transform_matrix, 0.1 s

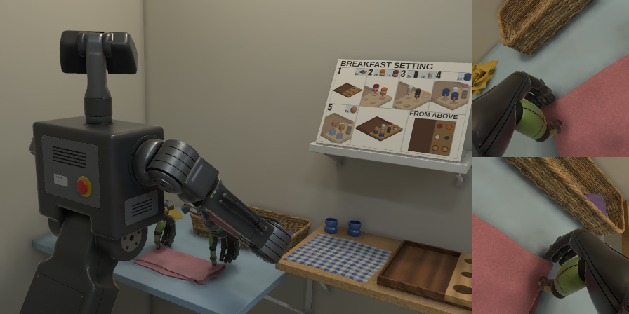R 428 -70 36, -12 1 -99, 99 2 -12, 34, tips 15 22 124, 21 71 125, 4 71 125, -12 72 122, -27 74 109. L 422 164 32, -13 -1 -99, -99 -2 13, 35, tips 15 -22 124, 21 -71 125, 4 -71 125, -12 -72 121, -28 -74 109. Base. Camera -708 -872 707, 81 53 -23, 55 -83 2
right matrix: -0.023 0.992 -0.120 0.428 1.000 0.024 0.007 -0.070 0.009 -0.120 -0.993 0.036; gripper: 0.034; thumb: 0.015 0.022 0.124; index: 0.021 0.071 0.125; middle: 0.004 0.071 0.125; ring: -0.012 0.072 0.122; little: -0.027 0.074 0.109
left matrix: 0.019 -0.991 -0.132 0.422 -1.000 -0.019 -0.008 0.164 0.005 0.132 -0.991 0.032; gripper: 0.035; thumb: 0.015 -0.022 0.124; index: 0.021 -0.071 0.125; middle: 0.004 -0.071 0.125; ring: -0.012 -0.072 0.121; little: -0.028 -0.074 0.109
base: 0.000 0.000 0.000

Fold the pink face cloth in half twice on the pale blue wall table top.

right matrix: -0.023 0.992 -0.120 0.429 1.000 0.024 0.006 -0.070 0.009 -0.120 -0.993 0.033; little: -0.027 0.075 0.109
left matrix: 0.020 -0.991 -0.132 0.423 -1.000 -0.019 -0.008 0.164 0.006 0.132 -0.991 0.029; thumb: 0.015 -0.021 0.124
